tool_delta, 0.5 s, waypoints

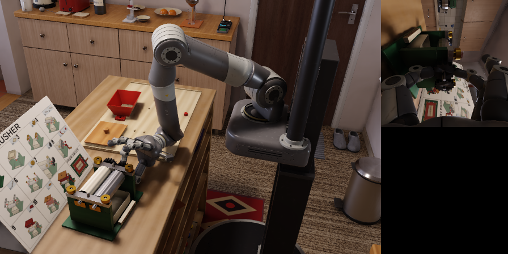R -188 776 962, -51 -2 -86, -5 -100 6, 41, tips 0 -34 157, 30 94 176, 0 30 160, -30 95 176. Base. Camera 877, 2 53 85, 100 -4 0

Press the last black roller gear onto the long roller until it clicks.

R498500491500500500485t500514495i500500500m500477490r500500500 B500500501
